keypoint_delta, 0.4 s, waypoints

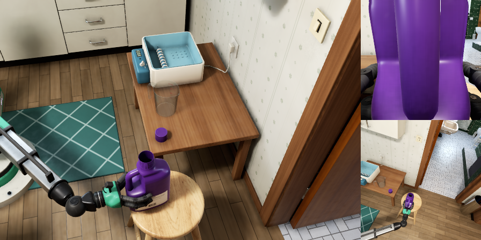R -92 1141 690, 94 0 35, 35 0 -94, 92, tips 18 -55 148, 18 53 148, -18 52 148, -18 -53 148. Camera 1274, 3 74 67, 100 -4 0

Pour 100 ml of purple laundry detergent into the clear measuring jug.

R500500500502500494497500506t500506499i500498500m500492499r500502500
